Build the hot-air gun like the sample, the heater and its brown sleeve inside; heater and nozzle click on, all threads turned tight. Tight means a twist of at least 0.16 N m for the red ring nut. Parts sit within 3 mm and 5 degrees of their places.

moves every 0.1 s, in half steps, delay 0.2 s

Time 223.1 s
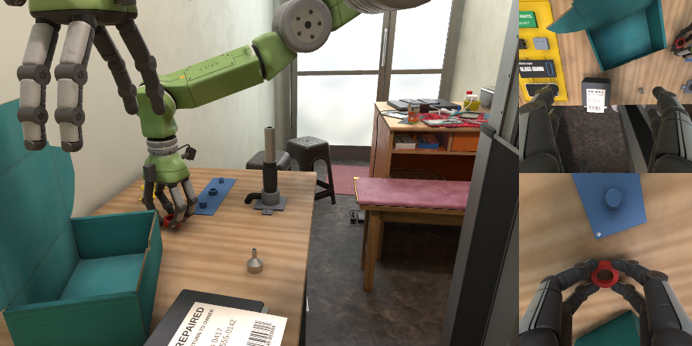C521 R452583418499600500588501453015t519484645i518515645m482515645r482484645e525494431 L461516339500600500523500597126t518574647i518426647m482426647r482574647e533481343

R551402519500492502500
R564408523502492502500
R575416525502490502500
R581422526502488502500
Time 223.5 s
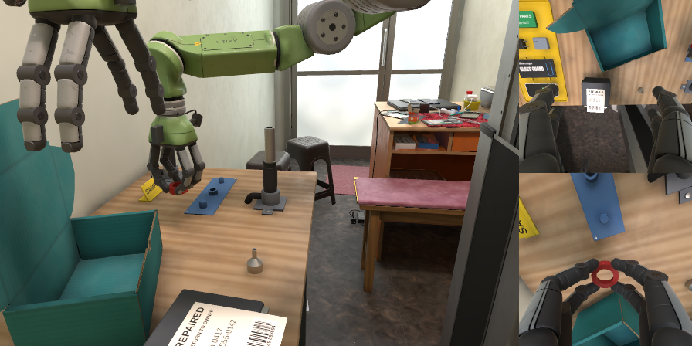C521 R460563421497600500590502456015t519484645i518515645m482515645r482484645e540494434 L461515339500600500523500597126t518574647i518426647m482426647r482574647e533481343

R585430528502488502500
R590436531502488502500
R596442532502486502500
R596448532502486502500
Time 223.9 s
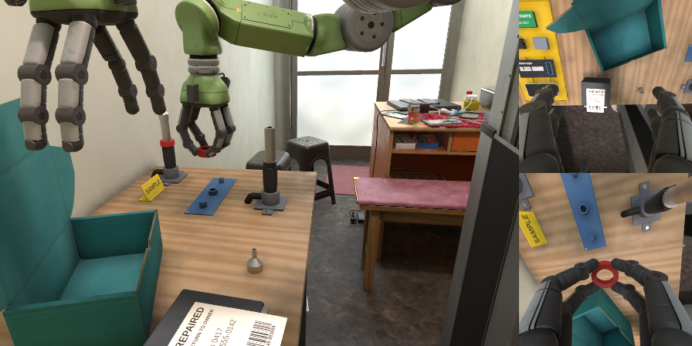C521 R480545427494600501593506465015t519484645i518515645m482515645r482484645e559493438 L461515339500600500523500597126t518574647i518426647m482426647r482574647e533481343

R592460531502488502500
R585472530502488502500e582496510
R566490522502490502500
R547504515502494500500
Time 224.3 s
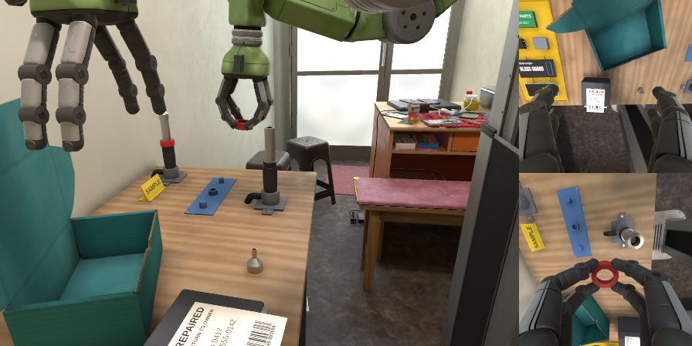C521 R497537433491600501596509473015t519484645i518515645m482515645r482484645e579491441 L461515339500600500523500597126t518574647i518426647m482426647r482574647e533481343

R526506508
hold
hold
hold
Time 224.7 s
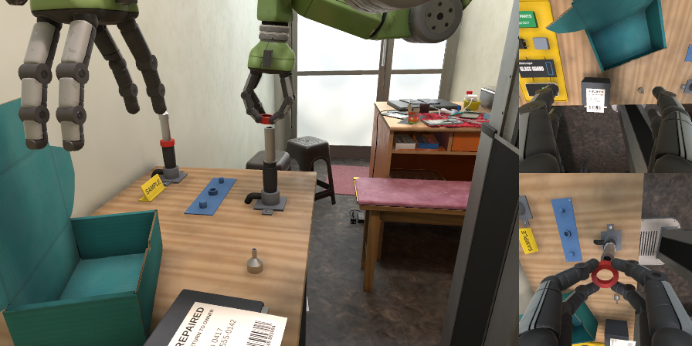C521 R505537436490599502597510477015t519484645i518515645m482515645r482484645e586491442 L461515339500600500523500597126t518574647i518426647m482426647r482574647e533481343

hold
hold
R503500504
R505504505
R505506507
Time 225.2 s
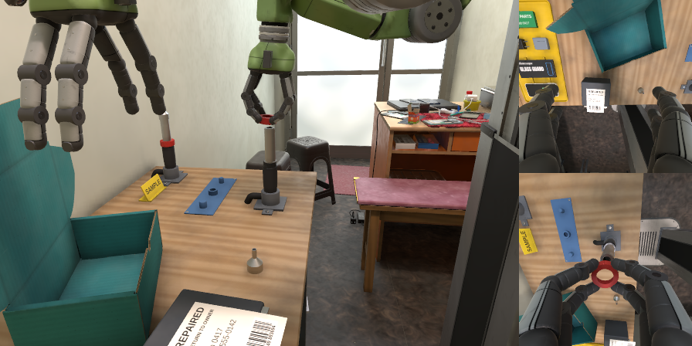C521 R505537436491600502597510477015t519484645i518515645m482515645r482484645e586491442 L461515339500600500523500597126t518574647i518426647m482426647r482574647e533481343

R505506509
R505506509
R505506509
R505506509500498502500
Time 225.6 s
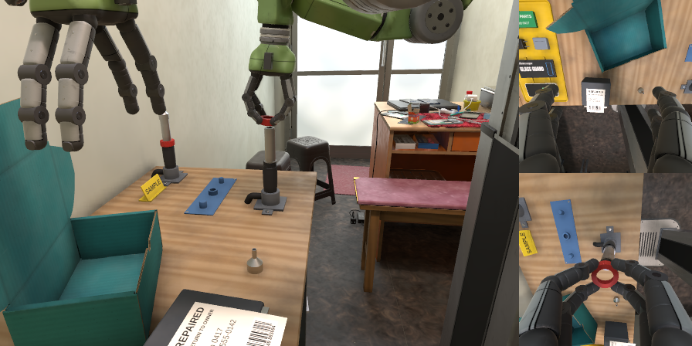C521 R505538438491600502597510477015t519484645i518515645m482515645r482484645e587492441 L461515339500600500523500597126t518574647i518426647m482426647r482574647e533481343

R505508507
R505508503501500504500
R506510499501500506500
R506510499503500508500
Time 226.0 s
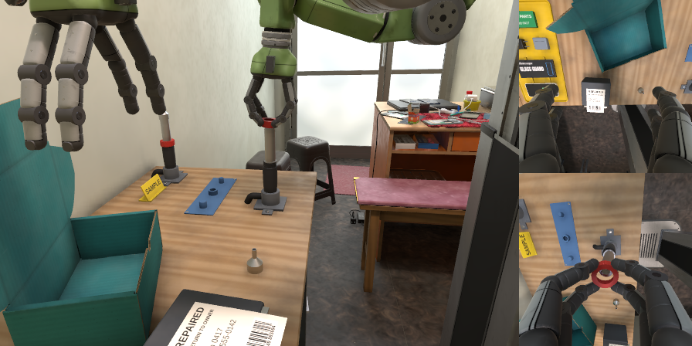C521 R506540440490599502597511477015t519484645i518515645m482515645r482484645e589492441 L461515339500600500523500597126t518574647i518426647m482426647r482574647e533481343

R504510499504500514500
R504508499505500519500t499508497i501485494m501487495r501517493
R506506499502500516500i501485494m501487495r501517493
R504504499501500508500i501485494m501487495r501517493
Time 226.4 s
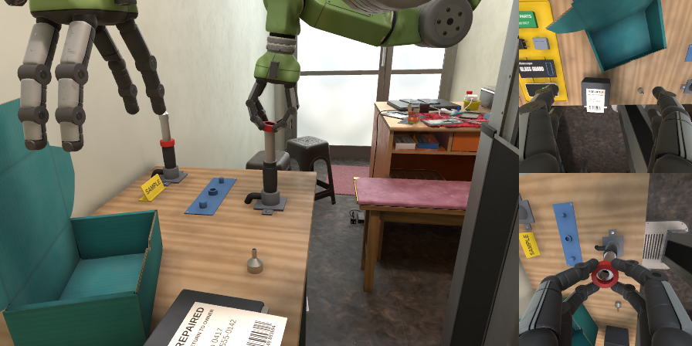C521 R506542439482598504596519478015t519484645i518515645m482515645r482484645e595495442 L461515339500600500523500597126t518574647i518426647m482426647r482574647e533481343

R500502500i501485494m501487495r501517493
R498500500i501485494m501487495r501517493
R498502500i501485494m501487495r501517493
R496500501i501485494m501487495r501517493
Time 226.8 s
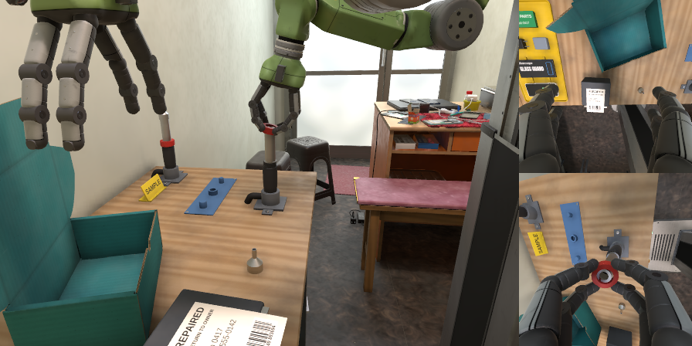C521 R506543439476597505594524478016t519484645i518515645m482515645r482484645e597495442 L461515339500600500523500597126t518574647i518426647m482426647r482574647e533481343

R498502500497500492500i501485494m501487495r501517493
R498502502495500481500i501485494m501487495r501517493
R498504502494500473500i501485494m501487495r501517493
R498504500494500471500i501485494m501487495r501517493
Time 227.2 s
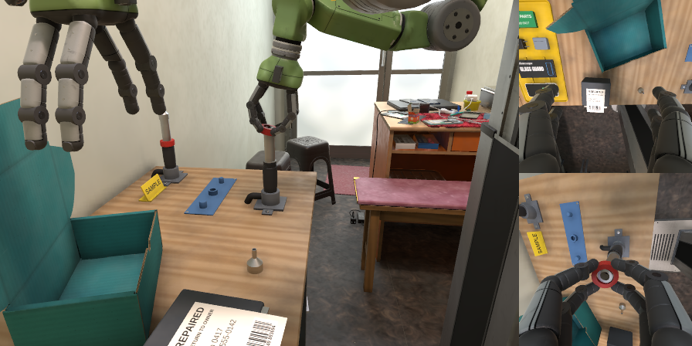C521 R506544440483598503596517478016t519484645i518515645m482515645r482484645e592495442 L461515339500600500523500597126t518574647i518426647m482426647r482574647e533481343

R500506500495500479500i501485494m501487495r501517493
R502508500496500488500i501485494m501487495r501517493
R504506499499500496500i501485494m501487495r501517493
Ri501485494m501487495r501517493
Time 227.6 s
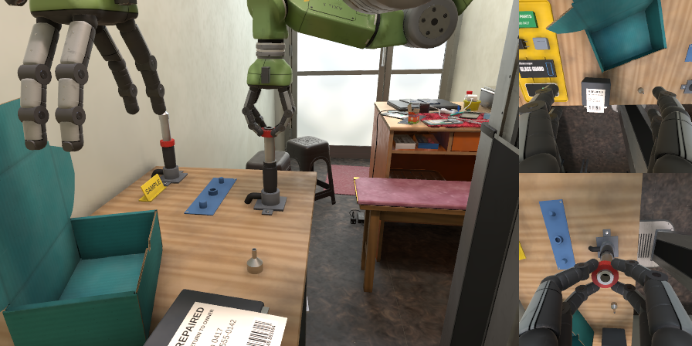C521 R505546439499600500597501477016t519484645i518515645m482515645r482484645e583493441 L461515339500600500523500597126t518574647i518426647m482426647r482574647e533481343

Ri501485494m501487495r501517493
Ri501485494m501487495r501517493
Ri501485494m501487495r501517493
Ri501485494m501487495r501517493
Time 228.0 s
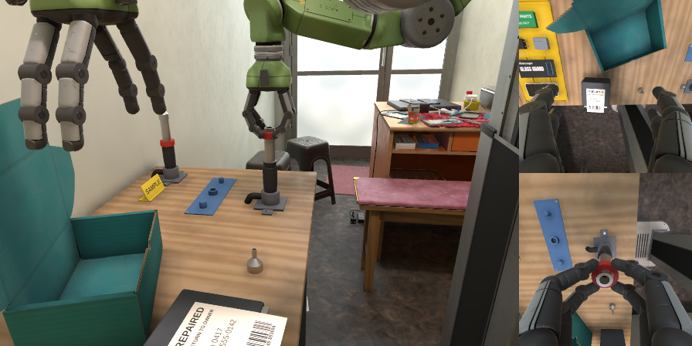C521 R506546439499600500597501477016t519484645i518515645m482515645r482484645e583493441 L461515339500600500523500597126t518574647i518426647m482426647r482574647e533481343

R502500500i501485494m501487495r501517493
Ri501485494m501487495r501517493
R502500500i501485494m501487495r501517493
Ri501485494m501487495r501517493
